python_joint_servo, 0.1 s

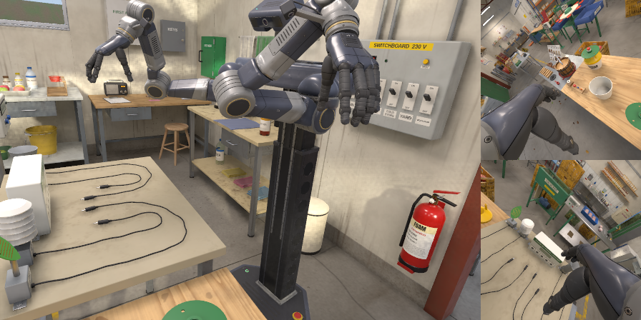R joints 41 96 -33 82 61 -115 24, 526 -275 433, 0 0 -100, 100 0 0, 96, tips 15 -12 123, 21 106 124, 4 106 125, -13 107 122, -28 104 102. L joints -5 106 36 95 -88 -111 -34, 361 450 459, 4 1 -100, -53 -85 -3, 96, tips 15 12 123, 21 -106 124, 4 -106 125, -13 -107 122, -28 -104 102. Torso joints 607. Base. Camera 834 747 555, -61 -71 -36, -77 63 7
right.servo_j([0.716, 1.669, -0.581, 1.423, 1.064, -2.008, 0.418])
right.gripper.move(0.096)
right.move_thumb(0.015, -0.012, 0.123)
right.move_index(0.021, 0.106, 0.124)
right.move_middle(0.004, 0.106, 0.125)
right.move_ring(-0.013, 0.107, 0.122)
right.move_little(-0.028, 0.104, 0.102)
left.servo_j([-0.085, 1.857, 0.636, 1.657, -1.528, -1.929, -0.589])
left.gripper.move(0.096)
left.move_thumb(0.015, 0.012, 0.123)
left.move_index(0.021, -0.106, 0.124)
left.move_middle(0.004, -0.106, 0.125)
left.move_ring(-0.013, -0.107, 0.122)
left.move_little(-0.028, -0.104, 0.102)
torso.move(0.607)
base.move(0.000, 0.000, 0.000)

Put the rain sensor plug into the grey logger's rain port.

right.servo_j([0.720, 1.668, -0.577, 1.428, 1.066, -2.011, 0.419])
left.servo_j([-0.086, 1.860, 0.632, 1.661, -1.531, -1.932, -0.594])
base.move(0.041, 0.029, 0.009)
